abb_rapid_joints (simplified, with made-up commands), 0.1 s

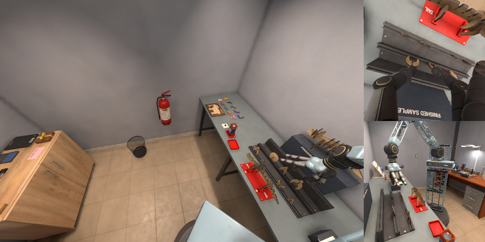R joints 38 41 22 106 -15 34 -76, 679 -219 196, 6 8 -99, 40 91 10, 36, tips 0 -31 176, 30 122 159, 0 28 178, -30 122 159. Torso joints 680. Base. Camera 7 248 979, 59 39 -71, 55 -83 0
MoveAbsJ [38.4,41.2,21.6,106.0,-15.0,34.1,-75.7], v10, fine, tool0;
g_MoveTo 35.9;
Set_thumb [0.0,-30.9,175.7];
Set_index [30.3,122.3,159.1];
Set_middle [0.0,28.4,178.2];
Set_ring [-30.3,122.1,159.3];
Set_torso [680.0];
Set_base [0.0,0.0,0.0];

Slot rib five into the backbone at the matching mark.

MoveAbsJ [36.4,43.8,16.8,102.2,-12.6,34.2,-67.0], v300, fine, tool0;
g_MoveTo 36.2;
Set_thumb [0.0,-31.3,175.8];
Set_index [30.3,125.9,155.7];
Set_middle [0.0,29.4,178.0];
Set_ring [-30.3,124.9,156.7];
Set_base [0.2,0.0,0.0];
